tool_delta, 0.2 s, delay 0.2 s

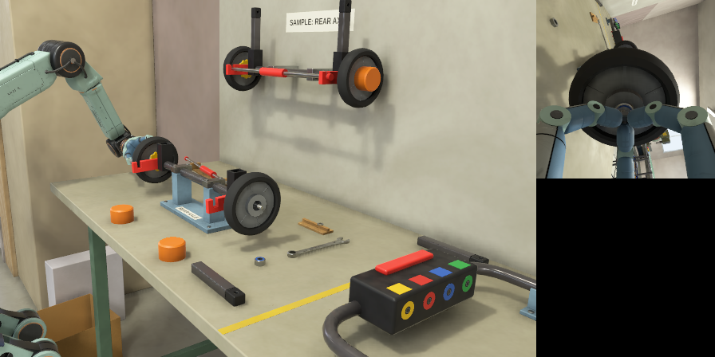R -341 321 1440, 59 0 -81, -57 -71 -42, 7, tips 0 -13 132, 10 5 133, -10 5 133. Base. Camera 422, 1 25 97, 100 -2 0

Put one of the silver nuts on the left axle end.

R500500503500500550493t500508494i490494493m510493493 B500500500
